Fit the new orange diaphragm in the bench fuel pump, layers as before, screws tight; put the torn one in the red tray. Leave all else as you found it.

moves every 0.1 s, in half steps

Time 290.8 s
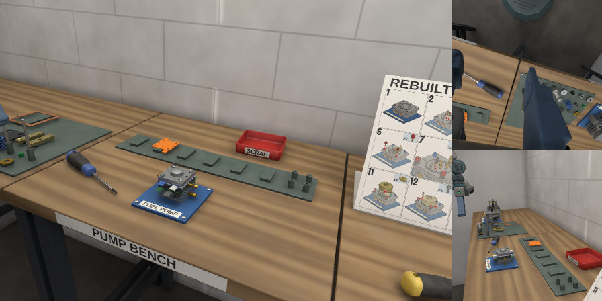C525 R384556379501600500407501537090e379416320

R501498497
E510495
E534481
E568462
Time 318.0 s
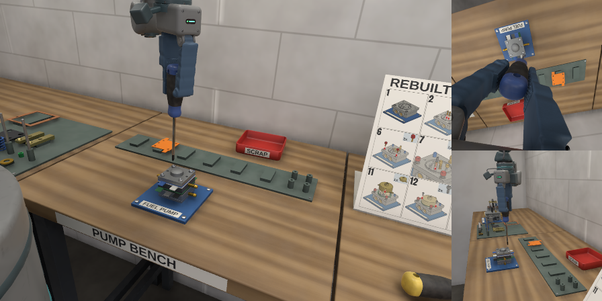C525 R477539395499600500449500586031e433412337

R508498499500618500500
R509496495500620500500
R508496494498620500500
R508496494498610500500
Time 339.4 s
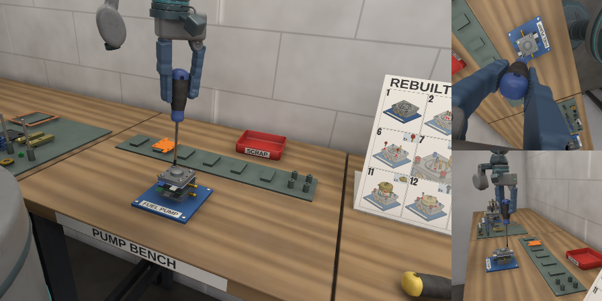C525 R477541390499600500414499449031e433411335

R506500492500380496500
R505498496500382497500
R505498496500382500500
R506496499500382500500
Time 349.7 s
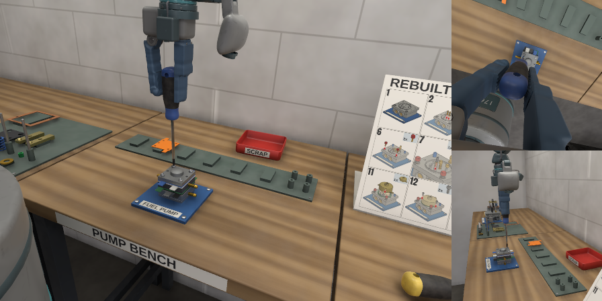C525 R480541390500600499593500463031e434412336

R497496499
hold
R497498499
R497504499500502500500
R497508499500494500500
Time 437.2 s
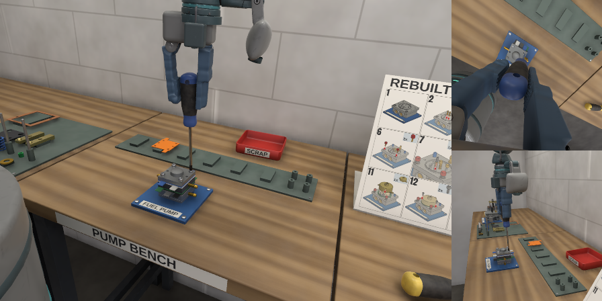C525 R490542386499600500600501495031e439413336

R501500508502376498500
R499500510502376496500
R497500510503376497500
R495500509501376498500
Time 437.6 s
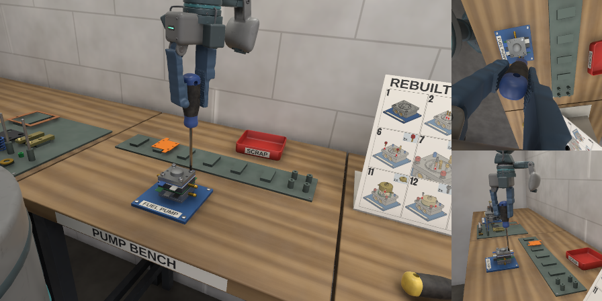C525 R491542388500600500568500573031e440414337

R493500508501376498500
R492500506502376499500
R489500505501376497500
R488500502502376498500
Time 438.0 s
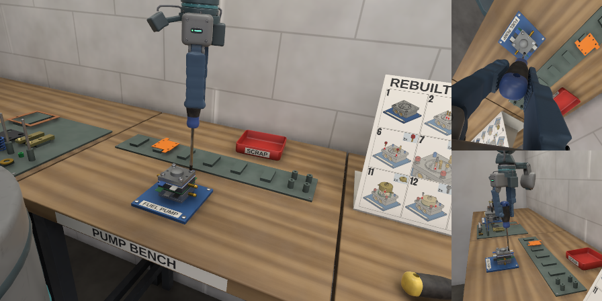C525 R489542390500600500488500599031e439414338

R488500500502376498500
R488500497502376499500
R487500496501376498500
R487500494500376497500
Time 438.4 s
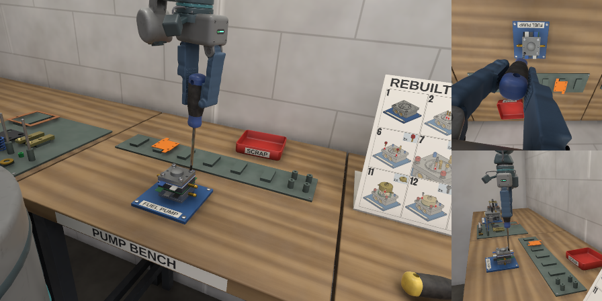C525 R487542389500600500416499554031e438413337

R489500493500376497500
R493500490501376497500
R495500489501376498500
R496500488500376498500
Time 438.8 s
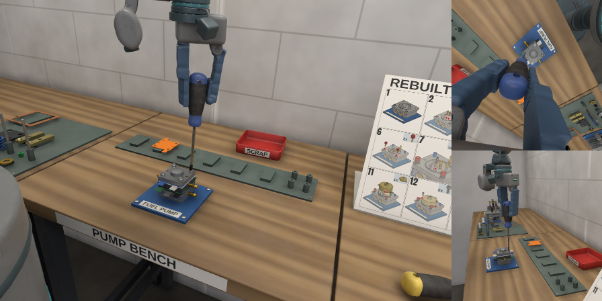C525 R486542388499600501402500481031e437413336

R498500487500376498500
R501500487501376498500
R501500488502384497500
R501500492500424497500
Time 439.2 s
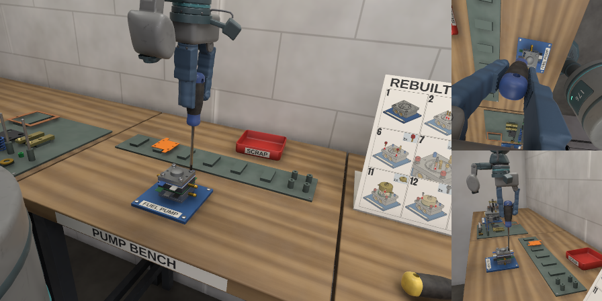C525 R486542385499600501457501410031e437412335

hold
hold
R497500499499500498500
hold
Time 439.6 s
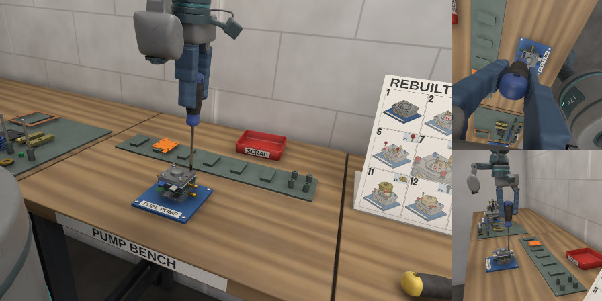C525 R486542385499600501462500407031e437412335

R499492498
R499486498499508498500
R496486501499546498500
R493492505500590500500
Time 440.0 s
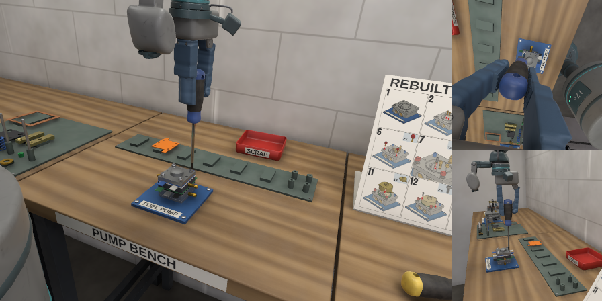C525 R486540386500600500444500417031e436412334

R493498508501614502500
R496498508500618503500
R498498509499618502500
R500496509499618502500
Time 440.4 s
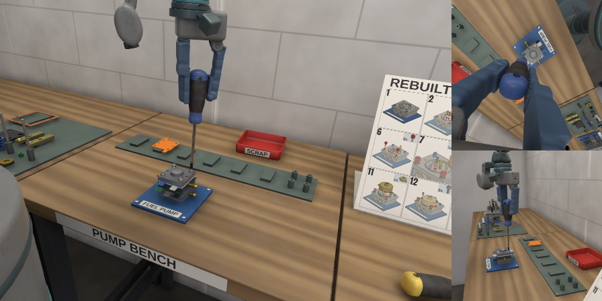C525 R486540387500600500403500476031e436412335

R502496507500618500500
R506496506500618500500
R507498505500618500500
R508498503501618502500
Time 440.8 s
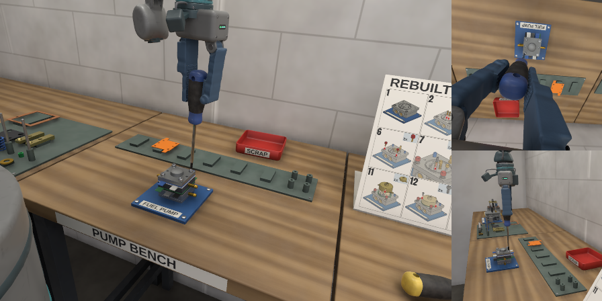C525 R487540389500600500424500565031e437413336

R507498500500618500500
R508496497500618500500
R508496495500618500500
R508496495500618500500
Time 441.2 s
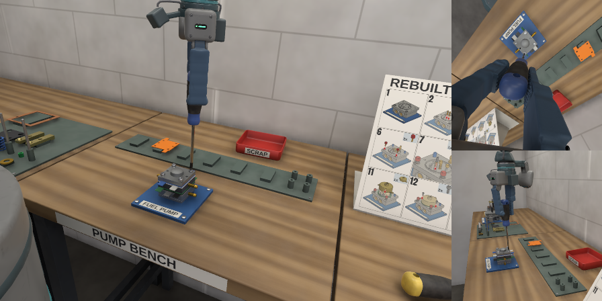C525 R490540389500600501497499600031e438413336

R505498493500618500500
R504498494500610500500
R500498494500572500500
hold
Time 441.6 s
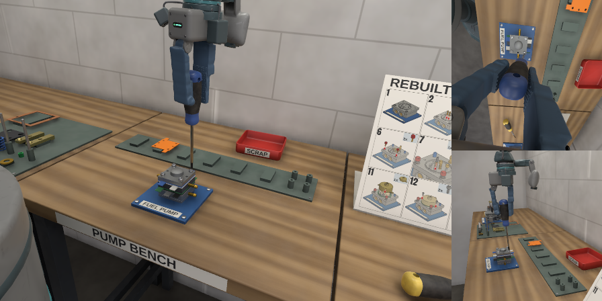C525 R491540388500600501556499583031e439413336

hold
R497498499498500501500
R497498499498502501500
hold
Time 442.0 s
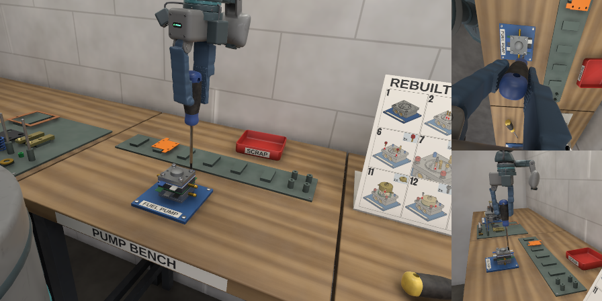C525 R491541388500600500558500582031e439413336

R499496498
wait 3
R496498501
R496504501
R496508501500492500500
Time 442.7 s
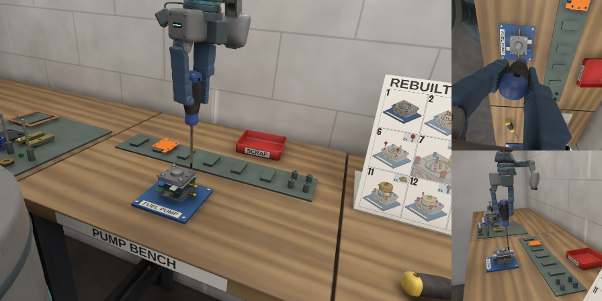C525 R491541388500600500558500582031e439413337

R494506502502452499500
R491500504502408499500
R488498504502384499500
R488498503501378498500
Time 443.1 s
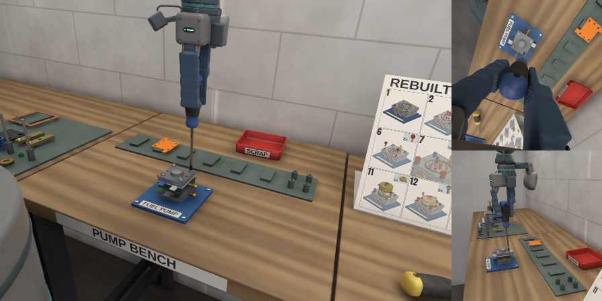C525 R489542389500600500508500600031e439414337

R488500501502378500500
R488500500500378500500
R486500497501378498500
R487500494501378498500
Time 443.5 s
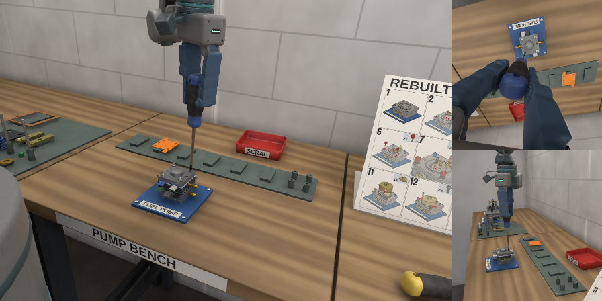C525 R487542389500600500429500570031e438413337

R489500491501378499500
R492500491499378498500
R494500489499378498500
R495500489500378498500
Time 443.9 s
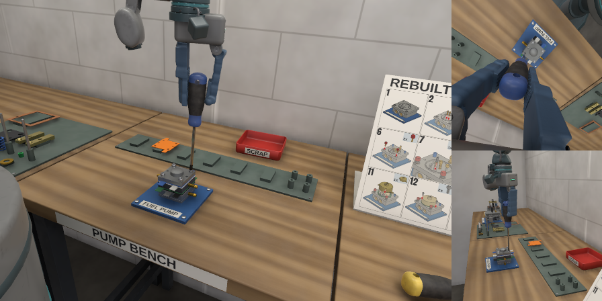C525 R486542388500600501400500491031e437412336

R497500488500378498500
R500500487499378497500
R503500488499378497500
R505500488500378497500
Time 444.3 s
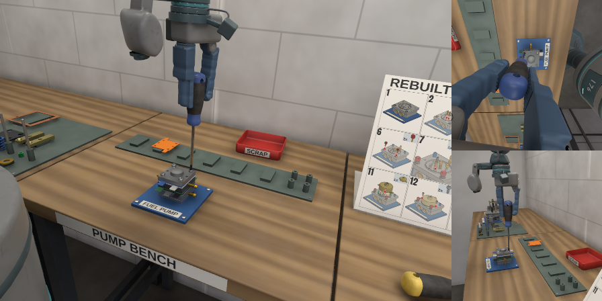C525 R486542386499600501442500418031e437412335

R506500491501378497500
R508500493500380496500
R510500496501378496500
R510500498500386496500
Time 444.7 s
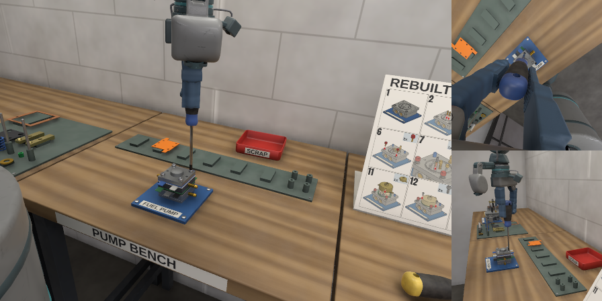C525 R487542384499600501525501403031e437412334

R506500500501426496500
hold
R499500497501496498500
R500500500501500498500
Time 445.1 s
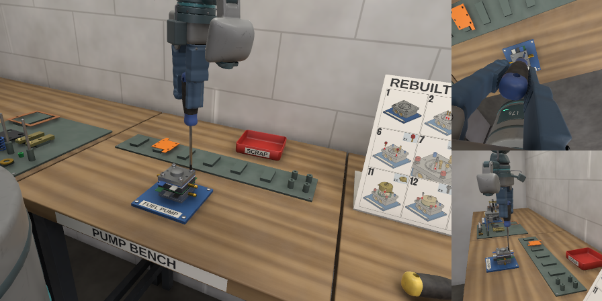C525 R488542384499600500555500416031e438412335

hold
R498498499
R498492499
R498486499501510498500
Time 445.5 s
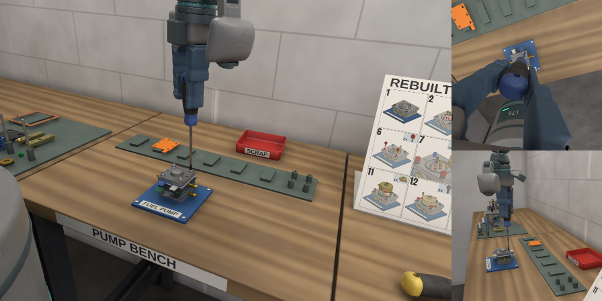C525 R488541384499600500555500417031e438412334

R496486499501550498500
R489492498500596500500
R487496500499622502500
R487498503499626502500
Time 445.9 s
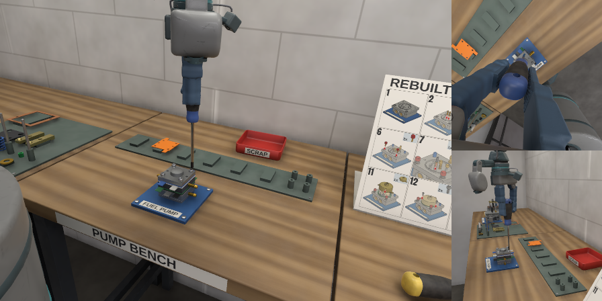C525 R487540385500600501502501400031e436412333

R488498506500626502500
R491498506498626502500
R492496508499626503500
R494496509500626503500
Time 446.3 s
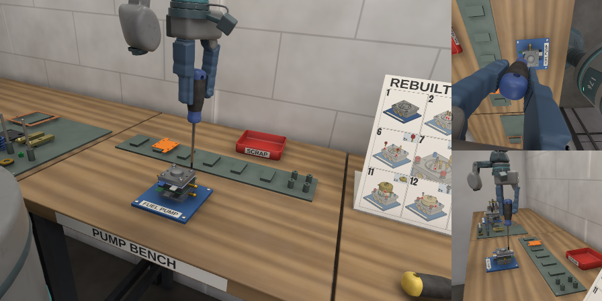C525 R486540386500600500423500436031e436412334

R498496509502626501500
R500498509500626500500
R502498507499626502500
R504498506500626502500
